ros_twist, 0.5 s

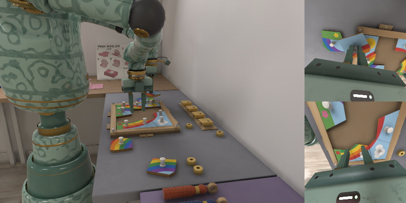R 337 -69 72, 0 0 -100, 99 15 0, 36. L 427 177 83, -1 0 -100, -10 -99 0, 14. Base. Camera 266 -912 357, 15 95 -29, 99 -16 -1

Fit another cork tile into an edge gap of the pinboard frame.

right_twist: {linear: {x: -0.105, y: -0.244, z: 0.000}, angular: {x: 0.02, y: 0.02, z: 1.23}}
right_gripper: {position: 0.036}
left_twist: {linear: {x: -0.005, y: -0.212, z: -0.023}, angular: {x: 0.00, y: 0.01, z: -0.67}}
left_gripper: {position: 0.000}
cmd_vel: {linear: {x: 0.000, y: 0.000}, angular: {z: 0.000}}
